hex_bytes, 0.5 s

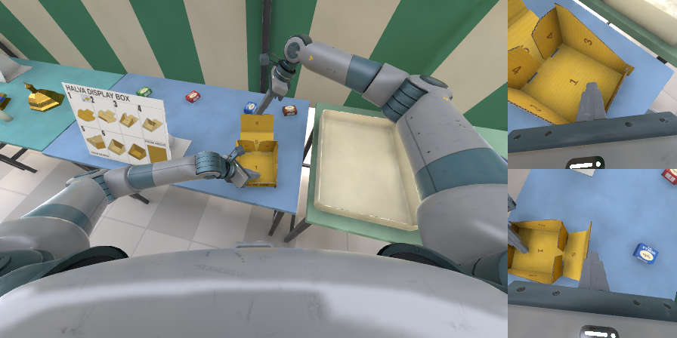R 25 491 569, -42 91 -1, 3 2 100, 0. L 12 627 338, 57 77 29, 58 -13 -80, 0. Base. Head -1 59. Camera 646, 0 86 51, 100 0 0

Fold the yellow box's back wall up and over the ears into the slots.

8124437D67A37FB7BBFFB802804801800800800FF6800800800800800
